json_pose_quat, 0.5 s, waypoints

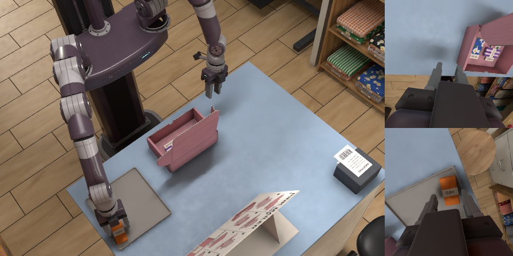R 587 -409 40, 15 -5 -99, -28 -96 0, 60. L 418 187 137, 9 -21 -97, -1 -98 21, 34. Base. Camera 1298 -513 1584, -46 31 -83, 63 77 -7
{"right": {"position": [0.587, -0.409, 0.040], "rotation": [0.012, 0.987, -0.138, 0.079], "gripper": 0.060}, "left": {"position": [0.418, 0.187, 0.137], "rotation": [0.105, 0.993, 0.001, 0.045], "gripper": 0.034}, "base": [0.000, 0.000, 0.000]}

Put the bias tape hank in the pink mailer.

{"right": {"position": [0.587, -0.410, 0.023], "rotation": [0.017, 0.987, -0.138, 0.082]}, "left": {"position": [0.417, 0.188, 0.137], "rotation": [0.102, 0.994, 0.005, 0.049]}, "base": [0.000, -0.001, 0.000]}
